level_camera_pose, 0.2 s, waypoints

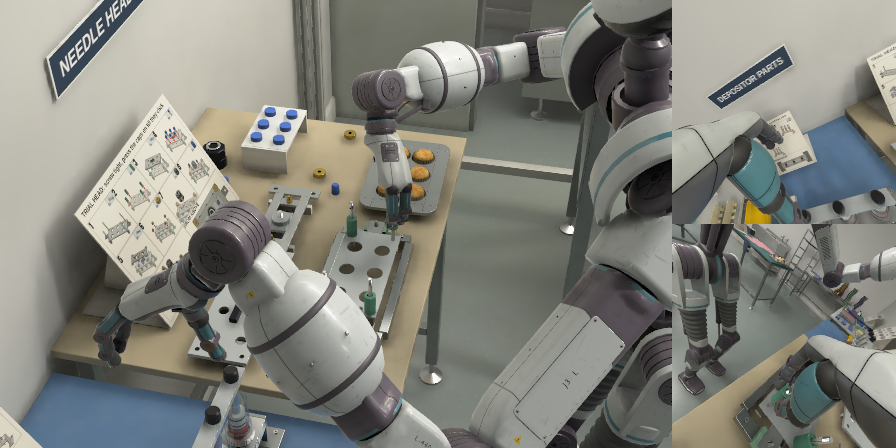R 87 1234 1518, -3 100 1, 11 1 -99, 11, tips 21 41 153, 33 73 154, 9 74 154. L -264 988 921, 0 100 0, 100 0 -7, 119, tips 21 14 152, 30 -130 154, 6 -130 154. Base. Camera 1349, -2 64 77, 100 3 0
R522809629497600501511501401011t500500500i500500500m500500500 L434747480500600500600500493119t500500500i500500500m500500500 B500500500

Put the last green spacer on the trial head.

R522809629498600501510501401000t501508498i500497499m500497499 B499500500
